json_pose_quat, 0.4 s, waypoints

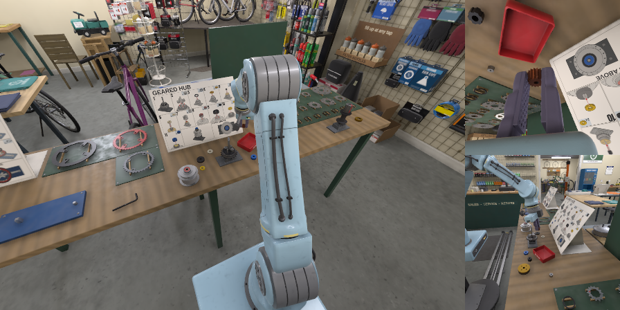R 616 -166 157, 20 -11 -97, 48 88 0, 14. Camera 14 152 641, 65 -29 -71, -41 -91 0
{"arm": {"position": [0.616, -0.166, 0.157], "rotation": [0.110, 0.248, 0.962, -0.028], "gripper": 0.014}}

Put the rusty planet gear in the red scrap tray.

{"arm": {"position": [0.635, -0.213, 0.077], "rotation": [0.112, 0.189, 0.975, -0.021], "gripper": 0.000}}
